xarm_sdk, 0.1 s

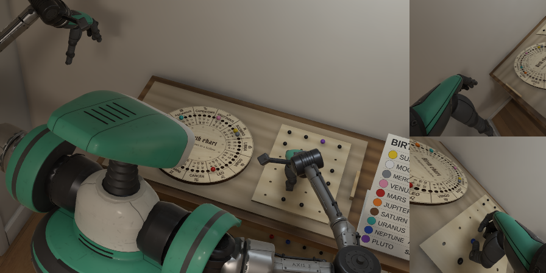R 541 -194 37, 0 1 -100, 89 45 1, 12, tips 18 28 107, 17 66 108, 7 43 74, -10 40 66, -21 39 60. L 431 397 286, 0 1 -100, -100 0 0, 96, tips 15 12 123, 21 -106 124, 4 -106 125, -13 -107 122, -28 -104 102. Base. Camera -614 -561 1414, 61 33 -72, 53 -85 5
right.set_servo_cartesian([541.2, -194.0, 37.4, 179.5, -0.5, 117.0])
right.set_gripper_position(109)
right.move_thumb(17.6, 27.5, 106.7)
right.move_index(17.4, 66.1, 108.2)
right.move_middle(6.6, 43.5, 74.0)
right.move_ring(-9.7, 40.1, 65.8)
right.move_little(-21.0, 39.3, 59.5)
left.set_servo_cartesian([431.2, 397.0, 286.3, -180.0, 0.3, -90.1])
left.set_gripper_position(850)
left.move_thumb(15.1, 12.0, 123.1)
left.move_index(21.1, -105.7, 124.2)
left.move_middle(4.0, -106.2, 125.3)
left.move_ring(-12.5, -106.9, 121.6)
left.move_little(-28.1, -104.4, 102.2)
base.move(0.0, 0.0, 0.0)

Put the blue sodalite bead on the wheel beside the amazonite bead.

right.set_servo_cartesian([541.1, -201.0, 35.1, 179.6, -0.5, 116.9])
right.move_thumb(17.5, 27.5, 106.7)
right.move_middle(6.6, 43.5, 74.1)
right.move_ring(-9.8, 40.7, 65.0)
right.move_little(-21.4, 39.4, 58.9)
left.set_servo_cartesian([431.4, 397.2, 286.3, -180.0, 0.4, -90.1])
base.move(0.1, -0.2, 0.0)
